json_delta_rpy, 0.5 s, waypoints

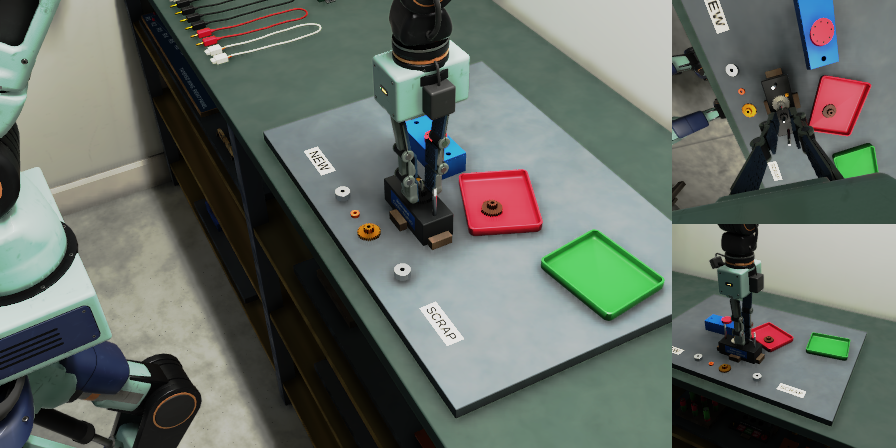R 517 -111 85, 0 0 -100, 100 -5 0, 21. Base. Camera 78 -808 761, 31 68 -67, 88 -47 -7

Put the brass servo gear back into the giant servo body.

{"arm": {"position": {"x": -35.6, "y": 7.7, "z": 40.0}, "rotation": {"roll": 0.3, "pitch": -0.1, "yaw": 0.8}}, "base": {"forward": -0.2, "left": 0.0, "turn_left": 0.0}}
